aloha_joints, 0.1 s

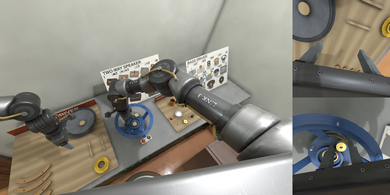R joints 79 -17 -123 60 -59 5 -130, 494 61 72, 0 0 -100, 86 51 0, 33. L joints 86 53 -118 118 -63 -17 87, 398 354 132, 0 0 -100, -91 -42 0, 88. Torso joints 874. Base. Camera 124 -11 763, 61 -9 -79, -15 -99 0
[1.497, 0.919, -2.064, 2.055, -1.094, -0.290, 1.513, 0.80, 1.378, -0.292, -2.148, 1.044, -1.032, 0.089, -2.262, 0.30, 0.874, 0.000, 0.000, 0.000]

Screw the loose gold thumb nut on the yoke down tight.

[1.497, 0.919, -2.064, 2.055, -1.094, -0.290, 1.513, 0.80, 1.403, -0.305, -2.207, 1.063, -0.983, 0.126, -2.491, 0.00, 0.874, 0.000, 0.000, 0.000]
